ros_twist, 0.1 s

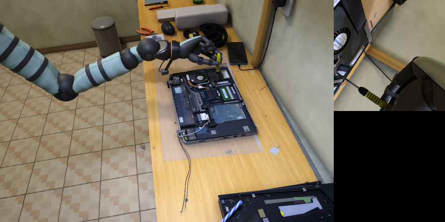R 709 -6 120, 75 -64 -18, 65 76 -2, 4, tips 14 35 124, 21 55 125, 5 54 125, -12 43 56, -28 40 51. Base. Camera 495 -667 610, 2 69 -73, 99 -12 -8

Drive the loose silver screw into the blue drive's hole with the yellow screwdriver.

twist: {linear: {x: -0.003, y: 0.010, z: 0.000}, angular: {x: 0.01, y: -0.05, z: -0.81}}
gripper: {position: 0.000}
thumb: {thumb_x: 0.000, thumb_y: 0.000, thumb_z: 0.000}
index: {index_x: 0.000, index_y: 0.000, index_z: 0.000}
middle: {middle_x: 0.000, middle_y: 0.000, middle_z: 0.000}
ring: {ring_x: 0.000, ring_y: 0.000, ring_z: 0.000}
little: {little_x: 0.000, little_y: 0.000, little_z: 0.000}
cmd_vel: {linear: {x: 0.000, y: 0.000}, angular: {z: 0.00}}
